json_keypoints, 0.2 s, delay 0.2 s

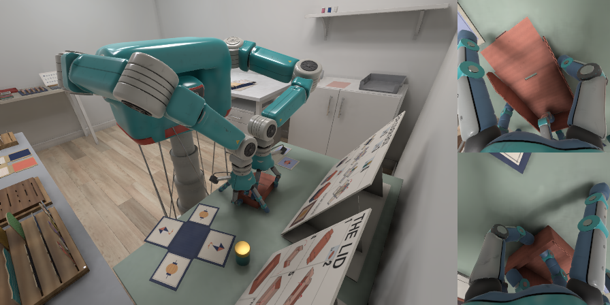R 380 -2 5, -1 0 -100, -25 97 0, 5, tips 0 -9 111, 90 0 114, 0 10 111, -91 0 113. L 370 101 21, 0 1 -100, 88 47 1, 90, tips 0 52 123, 90 0 113, 0 -52 123, -103 0 101. Base. Camera 760 -350 508, -67 53 -52, 65 76 -5
{"right": {"points": [380.9, -1.8, 125.1, 383.2, -14.6, 5.1, 376.9, 9.9, 5.1], "thumb": [0.0, -8.8, 110.5], "index": [89.7, 0.0, 114.2], "middle": [0.0, 9.9, 110.6], "ring": [-90.7, 0.0, 113.4]}, "left": {"points": [369.8, 99.6, 141.4, 418.3, 127.3, 21.7, 320.8, 75.3, 21.2], "thumb": [0.0, 51.5, 123.3], "index": [90.0, 0.0, 113.5], "middle": [0.0, -52.4, 123.3], "ring": [-103.2, 0.0, 101.1]}, "base": [0.0, 0.0, 0.000]}

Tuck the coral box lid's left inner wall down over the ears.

{"right": {"points": [381.4, -1.8, 125.0, 383.2, -13.5, 5.0, 377.5, 8.5, 4.9], "thumb": [0.0, -7.9, 110.3], "index": [89.6, 0.0, 114.4], "middle": [0.0, 7.0, 108.8], "ring": [-92.5, 0.0, 112.6]}, "left": {"points": [370.1, 101.2, 134.5, 415.6, 131.1, 14.8, 321.1, 79.9, 14.3], "thumb": [0.0, 50.5, 123.3], "index": [93.9, 0.0, 110.8], "middle": [0.0, -50.4, 123.3], "ring": [-94.8, 0.0, 109.5]}}
